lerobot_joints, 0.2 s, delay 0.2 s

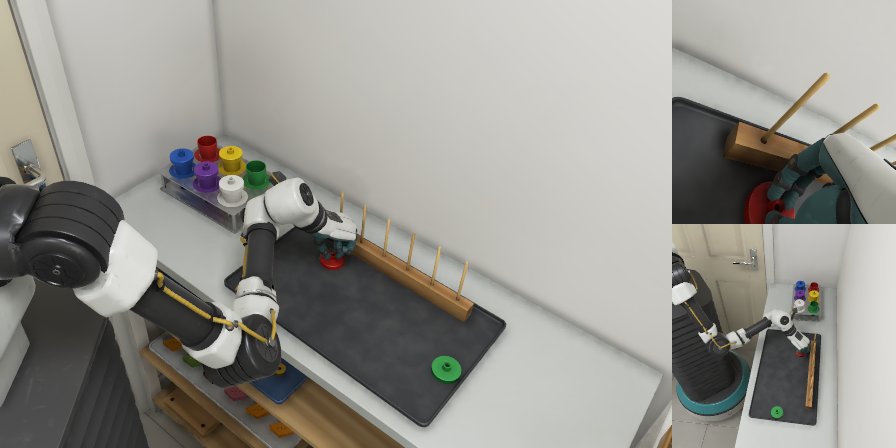R joints 4 32 94 -1 -80 63, 427 -501 880, 0 0 -100, 49 -87 0, 7, tips 16 36 124, 24 58 125, 6 58 125, -10 40 62, -21 39 55. Torso joints 416. Base. Camera -505 -469 1815, 74 -3 -67, 1 -100 5
{"j1.pos": 4.1, "j2.pos": 32.0, "j3.pos": 94.0, "j4.pos": -1.1, "j5.pos": -79.8, "j6.pos": 63.3, "grip.pos": 7, "thumb_x.pos": 15.6, "thumb_y.pos": 35.7, "thumb_z.pos": 123.6, "index_x.pos": 23.7, "index_y.pos": 57.5, "index_z.pos": 125.3, "middle_x.pos": 6.4, "middle_y.pos": 58.1, "middle_z.pos": 124.9, "ring_x.pos": -9.7, "ring_y.pos": 39.9, "ring_z.pos": 62.0, "little_x.pos": -20.6, "little_y.pos": 39.2, "little_z.pos": 55.5, "t1.pos": 416.0, "forward.pos": 0.0, "left.pos": 0.0, "turn_left.pos": 0.0}

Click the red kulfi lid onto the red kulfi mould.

{"j1.pos": 4.5, "j2.pos": 36.8, "j3.pos": 101.2, "j4.pos": 4.9, "j5.pos": -85.0, "j6.pos": 60.4, "grip.pos": 0, "thumb_x.pos": 16.0, "thumb_y.pos": 44.6, "thumb_z.pos": 120.4, "index_x.pos": 22.7, "index_y.pos": 52.3, "index_z.pos": 123.4, "middle_x.pos": 5.5, "middle_y.pos": 53.1, "middle_z.pos": 122.9, "ring_x.pos": -9.7, "ring_y.pos": 40.7, "ring_z.pos": 57.7, "little_x.pos": -21.0, "little_y.pos": 40.1, "little_z.pos": 52.5, "t1.pos": 416.0, "forward.pos": 0.1, "left.pos": 0.1, "turn_left.pos": 0.0}
